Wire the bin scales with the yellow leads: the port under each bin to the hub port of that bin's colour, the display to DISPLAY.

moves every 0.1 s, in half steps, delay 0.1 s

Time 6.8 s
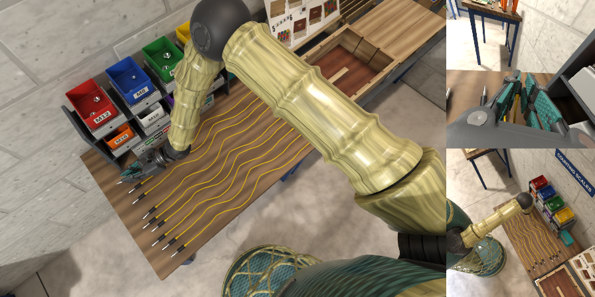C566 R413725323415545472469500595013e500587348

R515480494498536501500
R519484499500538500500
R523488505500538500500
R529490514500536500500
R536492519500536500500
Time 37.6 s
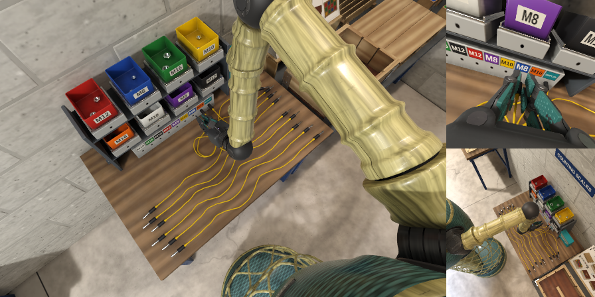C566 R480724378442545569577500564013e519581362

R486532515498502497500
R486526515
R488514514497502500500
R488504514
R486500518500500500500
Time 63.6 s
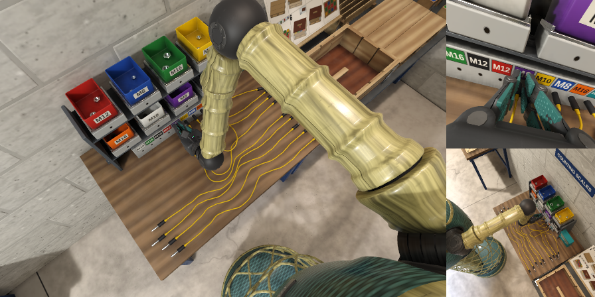C566 R455731375441538571577500563013e507593356

R500498497
R502500496
hold
hold
R502498496500500500512
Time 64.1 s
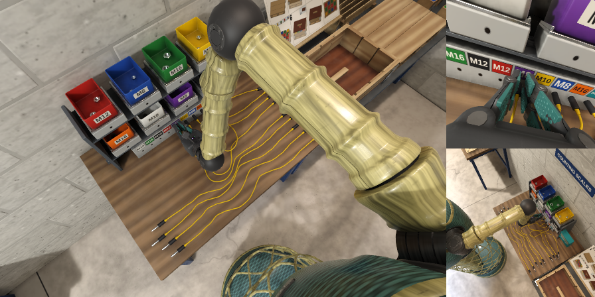C566 R455732375441536572577500563013e507594356

hold
R500498497
hold
R500496497
R504492495
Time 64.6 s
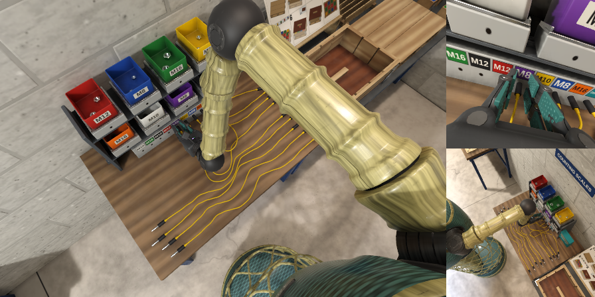C566 R455731375441536572577500563025e507594355

R507482490e509488506
R510474483500498500500e508478504
R510470476499492498500e504472499
R507470465499486498500
R501476457498480497500
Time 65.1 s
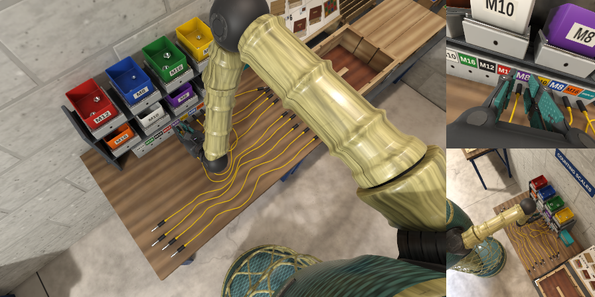C566 R458725370438537570575500566025e508589356

R496484449497472495500
R492488444497468495500
R493492441497466495500
R490492441498464494500
R491492443498462497500
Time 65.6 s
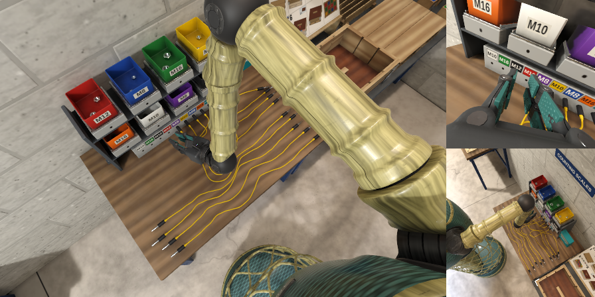C566 R456722355423542549554500584025e506581353

R490494441498462497500
R493496441498464497500
R491498440499464498500
R491498440499464498500
R491500440499464498500
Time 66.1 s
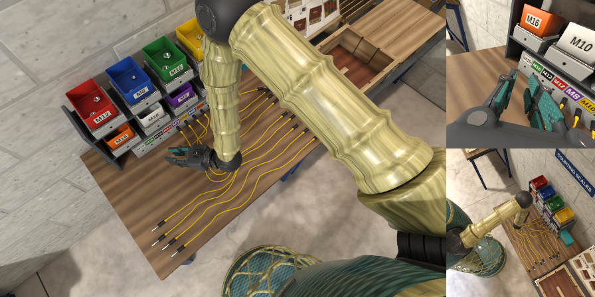C566 R454720339413544520522500598025e503577349

R491500440500464500500
R491500440500464500500
R491500443500464500500
R493500441500462500500
R493498441498462501500
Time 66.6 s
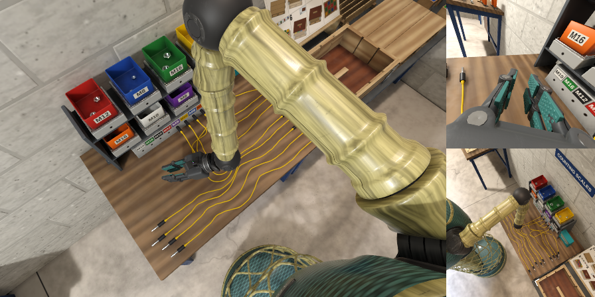C566 R451720322411545489488500599025e498576344

R491498440498464501500
R493500439500464500500
R493502439500464500500
R493506441500466500500
R493514441500470500500
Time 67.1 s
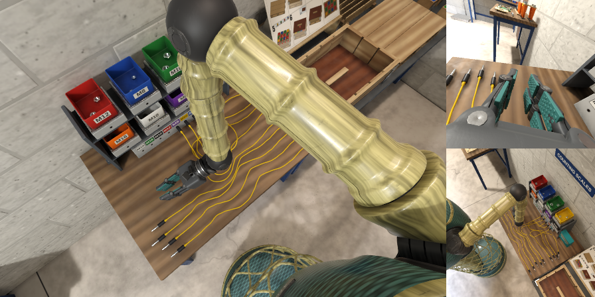C566 R449721306420544460455500589025e492575338

R493524439500474500500
R494530443500480500500
R494532450500486500500
R496528463500490500500
R497520472500492500500
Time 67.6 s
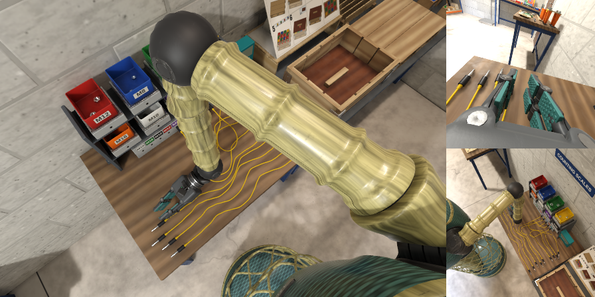C566 R447728291430545445438500579025e485582330

R498510487
hold
hold
R500500500
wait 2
R497506495
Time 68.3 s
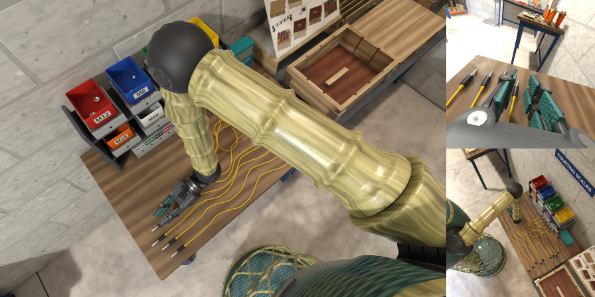C566 R447730288431545443436500577025e483585329

R491514491
R489522488499502498500
R487526489
R491526491500502500500
R497524495
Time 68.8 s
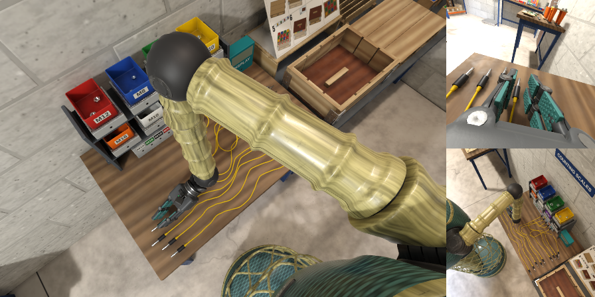C566 R444735286431545443437500578025e482589328

R499518498
R500512500
hold
R500502500
hold
hold
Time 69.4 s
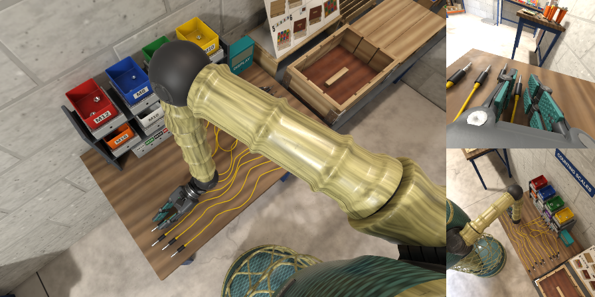C566 R444739286430544444437500578025e481594328

R500502500500500500475
hold
hold
hold
R502496499
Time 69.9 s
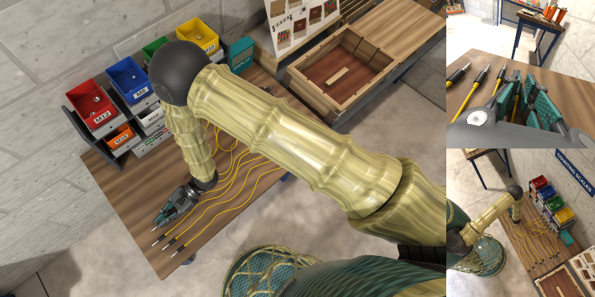C566 R444739286430544444437500578013e481594328

R502488499
R500476500
R501462502500502500500
R501452509500506500500
R503450518500512500500
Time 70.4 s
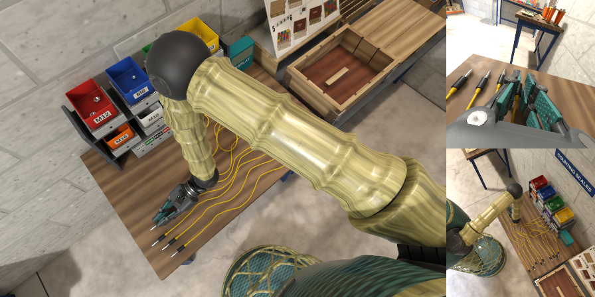C566 R444732286429545445439500579013e482589328

R503458528500520500500
R503468539500526500500
R506476550500532500500
R508480553500536500500
R508480556500538500500
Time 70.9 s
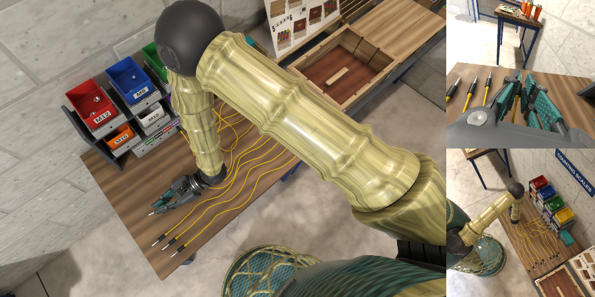C566 R446723296419545463459500591013e488579333

R507482554500538500500
R507488554500538500500
R507492554500538500500
R509496555500538500500
R509498555501538502500
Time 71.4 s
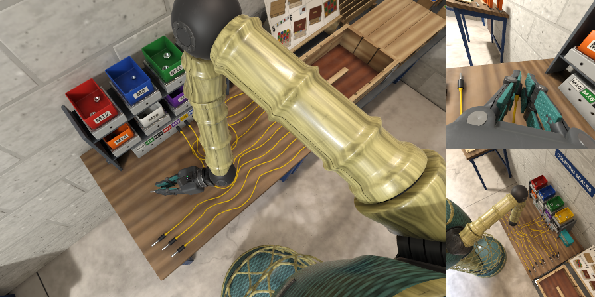C566 R448719312411545494493500600013e494576340

R508500553501538502500
R508500553500538500500
R509500555500538500500
R509498555500538500500
R507498554500538500500
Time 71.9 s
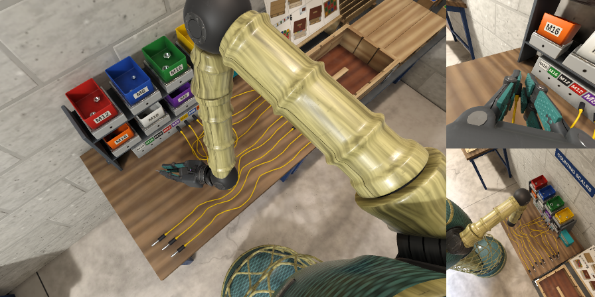C566 R451719327414545525529501596013e498578345

R507500554500536500500
R509500555500538500500
R511500553502538499500
R509504555502536499500
R509508557500534500500
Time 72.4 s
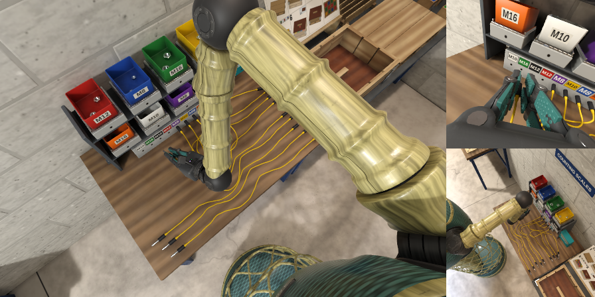C566 R453719342428545554560500580013e502580349

R510514559500528500500
R509516555500522500500
R507514544500516500500
R504510529500510500500
R503508515
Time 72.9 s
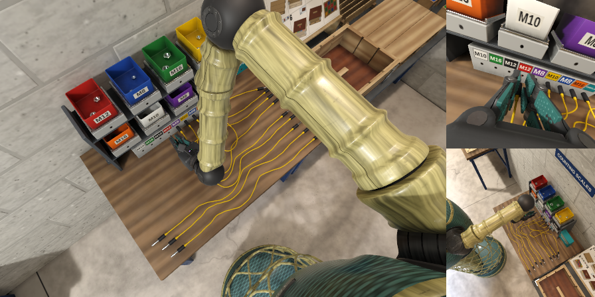C566 R456723356442545568576500565013e505584352

R502504506500502500500
hold
hold
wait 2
R497508502
R493518507
